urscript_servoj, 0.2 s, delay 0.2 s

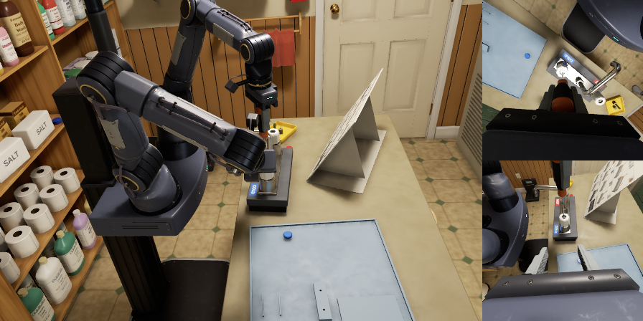R joints 19 10 -3 99 24 82 62, 390 -247 280, 0 71 -71, 100 0 0, 58. L joints -40 34 7 81 -18 81 81, 399 -56 300, 0 1 -100, -50 87 1, 29. Torso joints 576. Base. Camera 489 -1052 867, -14 81 -57, 99 10 -10
servoj([0.3378, 0.1727, -0.0447, 1.7297, 0.4115, 1.4238, 1.0841]) # right
rq_move(119) # right
servoj([-0.6935, 0.5918, 0.1244, 1.4059, -0.3152, 1.4215, 1.4186]) # left
rq_move(188) # left
set_torso([0.576])
set_base([0.000, 0.000, 0.0000])

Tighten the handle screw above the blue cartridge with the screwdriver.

servoj([-0.7981, 0.5887, -0.0424, 1.4168, -0.2295, 1.3862, 2.1118]) # left
rq_move(255) # left
set_base([0.000, 0.000, 0.0001])
